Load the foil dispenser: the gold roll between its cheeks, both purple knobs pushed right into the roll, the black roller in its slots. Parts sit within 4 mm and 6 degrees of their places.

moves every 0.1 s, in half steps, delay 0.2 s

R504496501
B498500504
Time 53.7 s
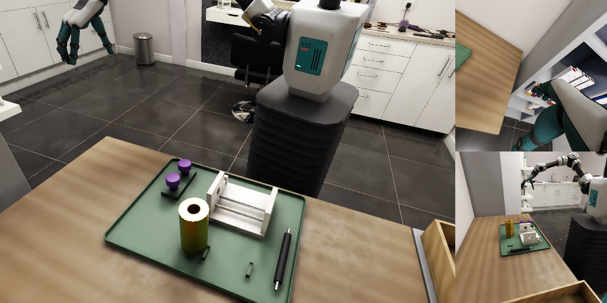C537 R409559431500600500446500416096t515488623i521606624m504606625r487607622l472604602e474494512

B492500514
B485500527
B477500540
B471500552
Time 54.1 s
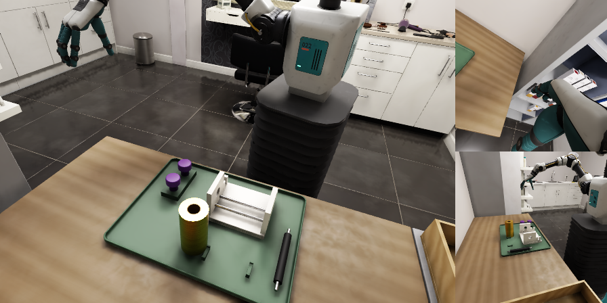C537 R411560428500600500448500415096t515488623i521606624m504606625r487607622l472604602e474493511

B465500563
B462499569
B459499573
B457499576
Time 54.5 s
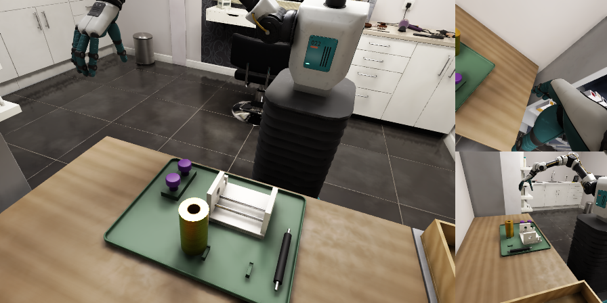C537 R429559413500600500463500407096t515488623i521606624m504606625r487607622l472604602e477494505

R501498503 B457499577
B459499575
B462499568
B467499560
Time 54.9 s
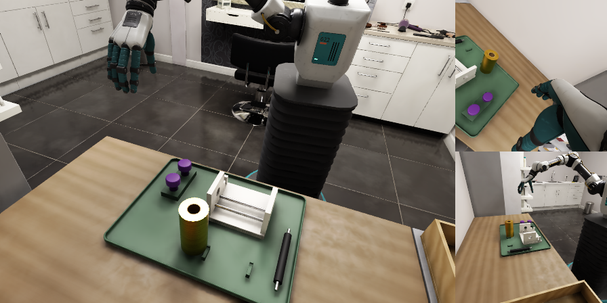C537 R456559396500600500484500401096t515488623i521606624m504606625r487607622l472604602e482493497

B473499549
B479500539
B486500525
B494500511
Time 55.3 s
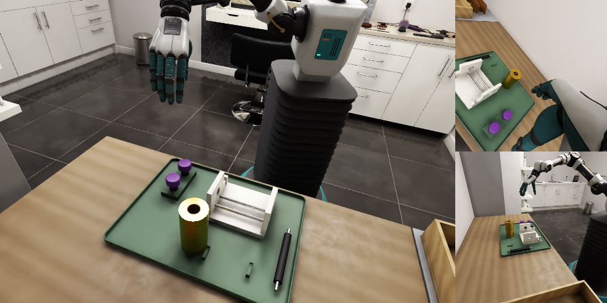C537 R478559388500600500501500400096t515488623i521606624m504606625r487607622l472604602e487493491

hold
hold
hold
hold
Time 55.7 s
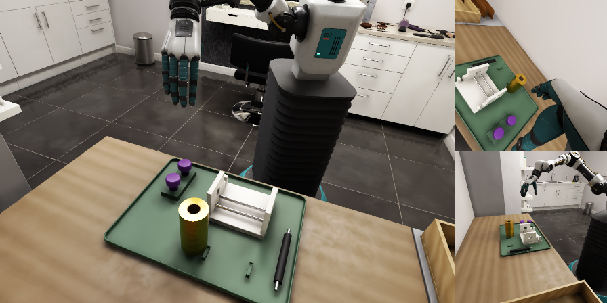C537 R482559387500600500504500400096t515488623i521606624m504606625r487607622l472604602e489493490

hold
hold
hold
hold
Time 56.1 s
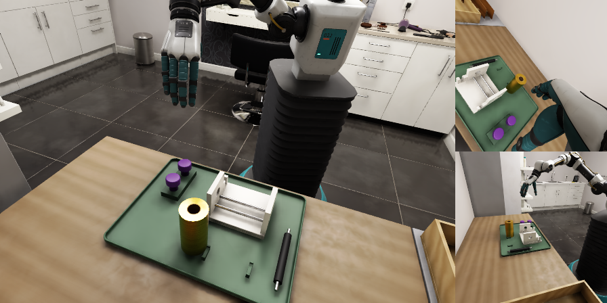C537 R482559387500600500504500400096t515488623i521606624m504606625r487607622l472604602e489493490

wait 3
R499494504
R493492503497502498500
R486488503495504497500
R479484503493506496500
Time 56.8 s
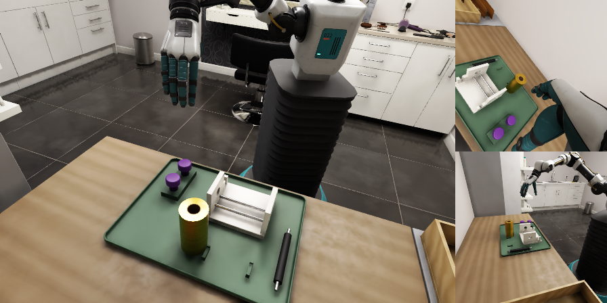C537 R482559387500600500504500400096t515488623i521606624m504606625r487607622l472604602e489493490

R472482503490508493500
R465482503488510492500
R459482504487512491500
R456482505488514490500
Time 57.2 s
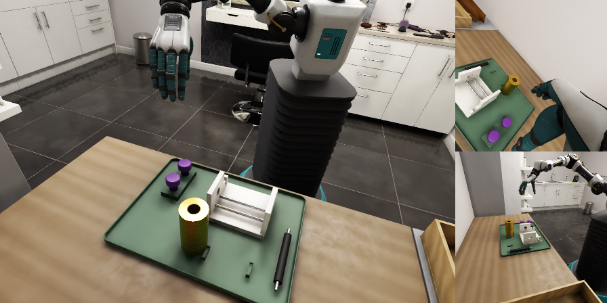C537 R476556387504600494499494400096t515488623i521606624m504606625r487607622l472604602e485497493

R451482506486514488500
R446486505484514487500
R445492507484516485500
R445496504483518482500
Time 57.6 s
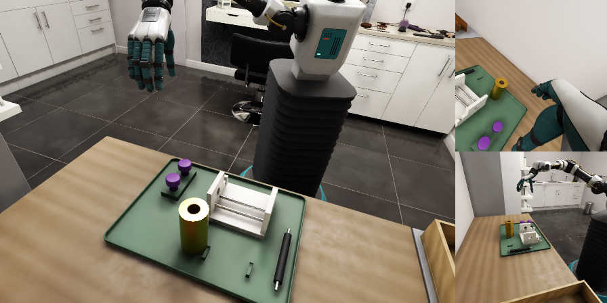C537 R466553387511598483488485402096t515488623i521606624m504606625r487607622l472604602e478506498

R446502502484518480500
R448510502484518480500
R453518498485518478500
R459526492485518476500e483602493
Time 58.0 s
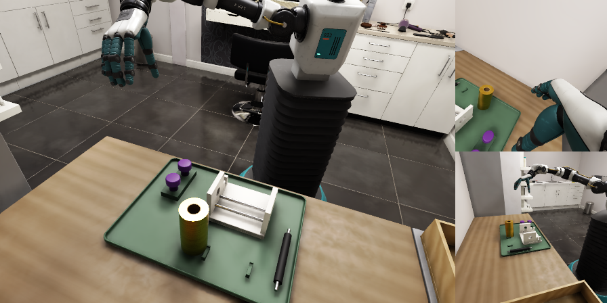C537 R454554387521593470473476407096t515488623i521606624m504606625r487607622l472604602e471521502

R467530488485518476500
R479538481488518475500
R487538477490516475500
R498542470492514473500
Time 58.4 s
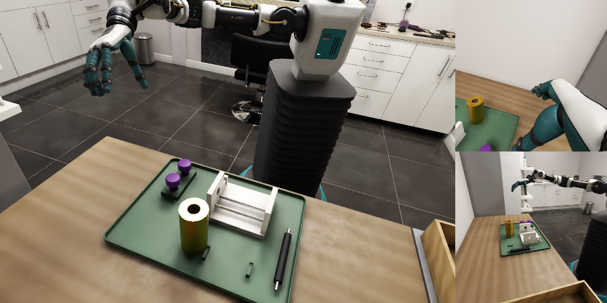C537 R446560384532584457457472414096t515488623i521606624m504606625r487607622l472604602e468540501

R511546457490512472500
R520542456493510474500
R532540452493508474500
R543534447495508475500
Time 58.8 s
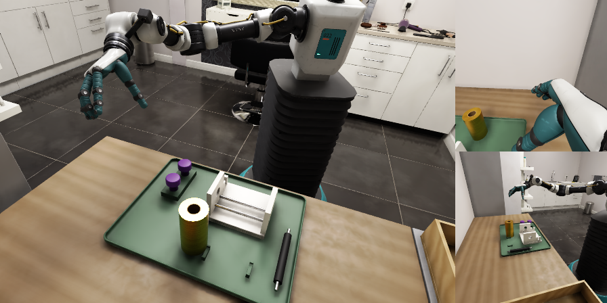C537 R446569376543574448444477421096t515488623i521606624m504606625r487607622l472604602e471560493

R549530444497506476500
R555524443498504477500
R561520444499502480500
R563514448498502482500
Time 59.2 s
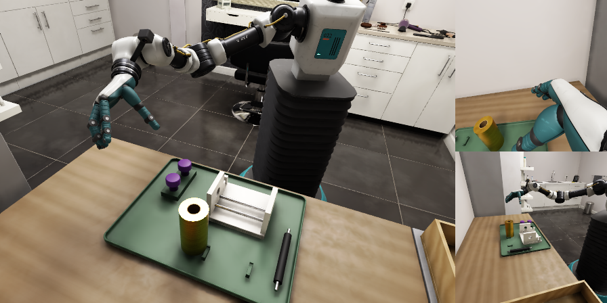C537 R456577362554562443436487424096t515488623i521606624m504606625r487607622l472604602e481576477

R562508453499500483500
R560504456500500486500
R557500461501500488500
R553498468499498490500
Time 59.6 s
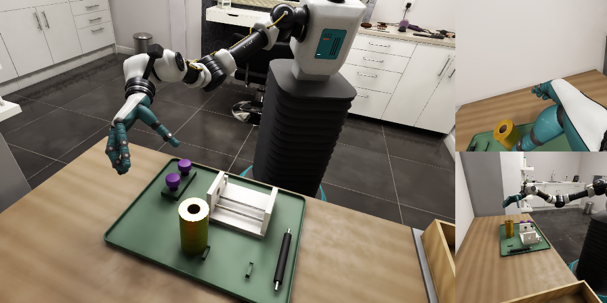C537 R467580352561555443435494424096t515488623i521606624m504606625r487607622l472604602e489581469

R544494474500498493500
R535494480502500494500
R528494487501500496500
R516494494
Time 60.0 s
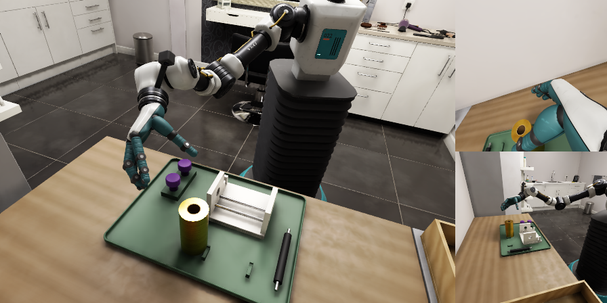C537 R477580345565551444435498424096t515488623i521606624m504606625r487607622l472604602e496582461

R508494498
hold
hold
hold
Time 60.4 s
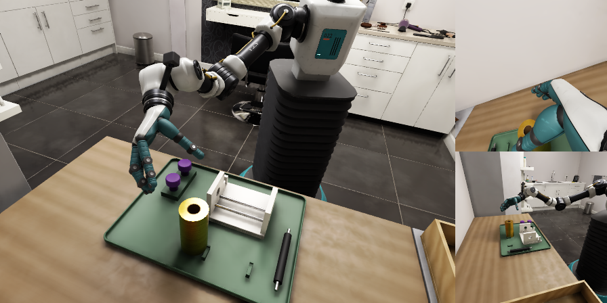C537 R480580343566550444435500424096t515488623i521606624m504606625r487607622l472604602e499583458

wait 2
R504492505
hold
R504492505
hold
R502496504
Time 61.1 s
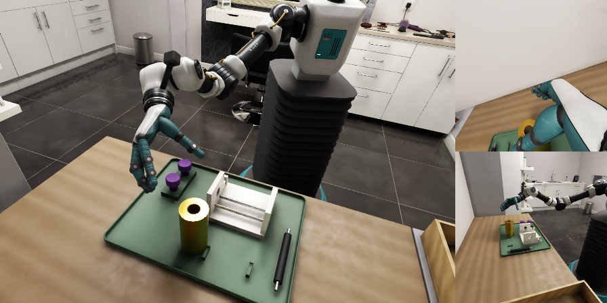C537 R480579343566550444435499424096t515488623i521606624m504606625r487607622l472604602e498583459

hold
R503510502t500510501i500490501m500489500r500489500l500492504
R503542502498498499500t500512501i500488501m500488500r500488500l500491505
R506572499t500507501i500493501m500489500r500489500
R505586496t500504500i500496500l500499500
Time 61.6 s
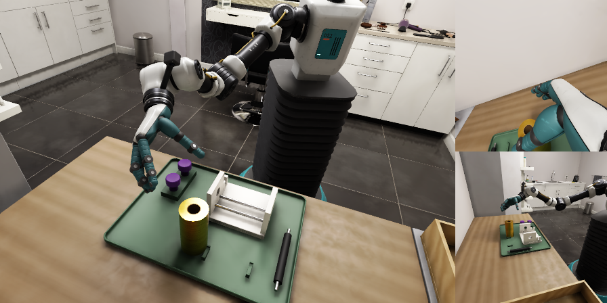C537 R480580343566550444435499424096t515490624i521604625m504604625r488605622l472603603e498583459

R510584492501500498500t500507501i500497500l501499501
R518578490t500503500i500498500
R524568485t500507501i500498500m500497500
R527560484t500498500i500501500m500499500
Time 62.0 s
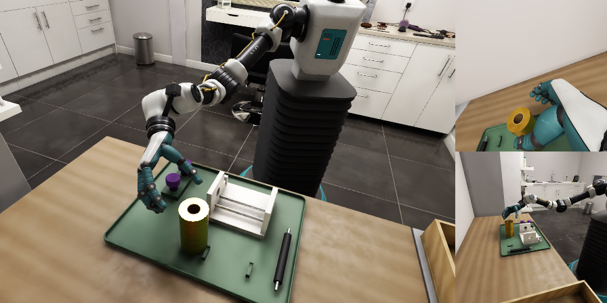C537 R481599342567549445436500423077t515501625i521593626m504594625r488594622l472596606e502588460

R525548483
R524534485m500501500
R519520489t500498499m500501500
R512506496
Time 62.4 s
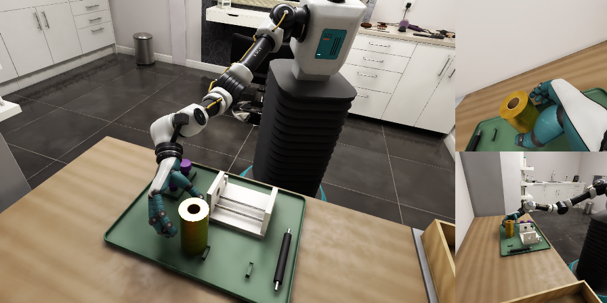C537 R486611338567549445436500423076t515502625i521593626m504592625r488594622l473595607e507590457

hold
hold
hold
Rt500506500i500496500m500495500r500495500l500489502
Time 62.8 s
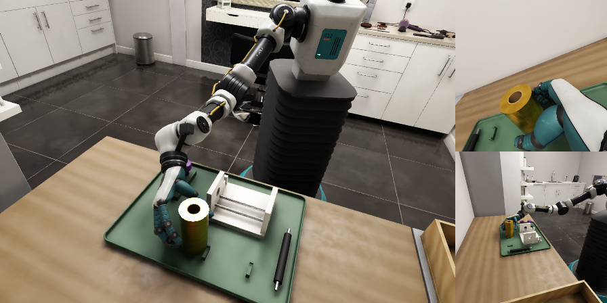C537 R488614336567549444436500423078t515500624i521593626m504593625r488594622l473595607e509589455

hold
Rt500506500i500496500m500495500l500490502
Rt500506500i500496500m500495500r500495500l500493500
Rt500505500i500496500m500495500r500495500l500494500
Rt500505500i500496500m500495500r500495500l500495500
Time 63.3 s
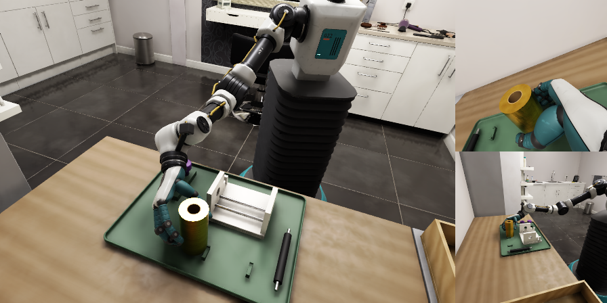C537 R488614336567549444436500423068t515506624i521589626m504588625r488589622l473584609e509590455

Rt500505500i500496500m500495500r500495500l500494500
Rt500500501i500496500m500495500r500495500l500494500
Rt500499500i500496500m500498500r500495500l500495500
Ri500495500m500500499r500495500l500495500
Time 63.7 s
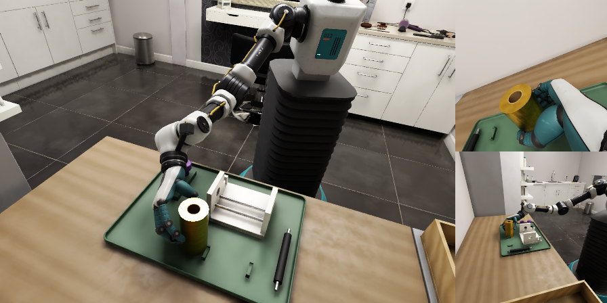C537 R488614336567549444436500423059t515510624i521585626m504583625r488584622l473577609e509590455

Ri500495500m500501500r500495500l500495500
Ri500495500r500495500l500495500
Rt500512500m500497500r500499500l500508500
Rt501526497i500490499m500493499r500497499l500509500
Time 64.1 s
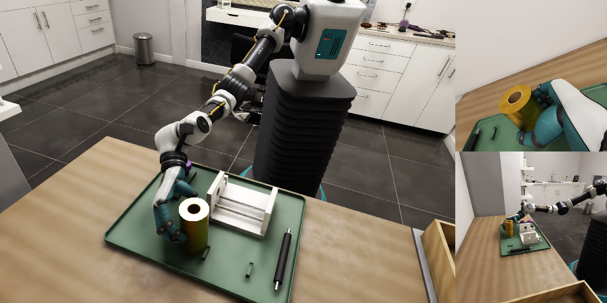C537 R488614336567549444436500423058t515508624i521580626m504582625r488578622l472570609e509589455

Rt503537492i500485497m500490498r500496499
Rt502535492
R501482503t502535492i499481496m500489498l500498500
R501456503
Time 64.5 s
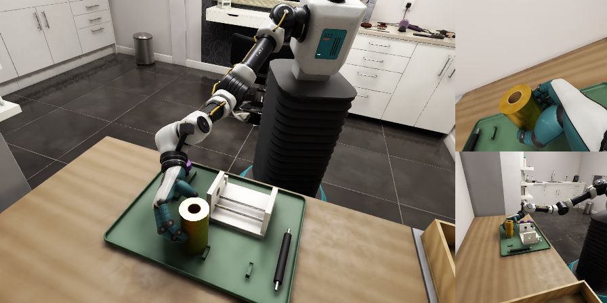C537 R488614336567549445436500423054t515511624i521579626m504581625r487578622l472577609e509590455

R506434502501498506500
R515430503508496517500
R520444506514494526500
R523462505516494530500
